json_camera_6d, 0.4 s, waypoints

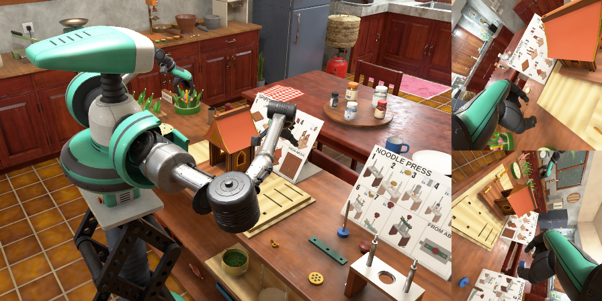R 201 -33 1190, 57 54 62, -42 -46 78, 20, tips 15 22 124, 15 71 126, 7 43 74, -10 40 66, -22 39 60. L -188 -260 1750, -3 77 64, -98 9 -15, 21, tips 15 -22 124, 16 -72 126, 6 -43 74, -10 -40 66, -21 -39 59. Base. Camera 986, 0 -86 -51
{"right": {"position": [0.201, -0.033, 1.190], "rotation": [-0.711, 0.702, 0.037, -0.415, -0.462, 0.784], "gripper": 0.020, "thumb": [0.015, 0.022, 0.124], "index": [0.015, 0.071, 0.126], "middle": [0.007, 0.043, 0.074], "ring": [-0.010, 0.040, 0.066], "little": [-0.022, 0.039, 0.060]}, "left": {"position": [-0.188, -0.260, 1.750], "rotation": [0.172, 0.636, -0.752, -0.985, 0.091, -0.148], "gripper": 0.021, "thumb": [0.015, -0.022, 0.124], "index": [0.016, -0.072, 0.126], "middle": [0.006, -0.043, 0.074], "ring": [-0.010, -0.040, 0.066], "little": [-0.021, -0.039, 0.059]}, "base": [0.000, 0.000, 0.000]}

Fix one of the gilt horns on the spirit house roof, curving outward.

{"right": {"position": [0.201, -0.033, 1.190], "rotation": [-0.711, 0.702, 0.037, -0.415, -0.462, 0.784], "gripper": 0.021, "thumb": [0.016, 0.022, 0.124], "index": [0.015, 0.071, 0.126], "middle": [0.007, 0.043, 0.074], "ring": [-0.010, 0.040, 0.066], "little": [-0.021, 0.039, 0.059]}, "left": {"position": [-0.195, -0.271, 1.769], "rotation": [0.148, 0.635, -0.758, -0.989, 0.078, -0.128], "gripper": 0.021, "thumb": [0.016, -0.022, 0.124], "index": [0.016, -0.071, 0.126], "middle": [0.006, -0.043, 0.074], "ring": [-0.010, -0.040, 0.066], "little": [-0.021, -0.039, 0.059]}, "base": [0.003, -0.030, 0.019]}
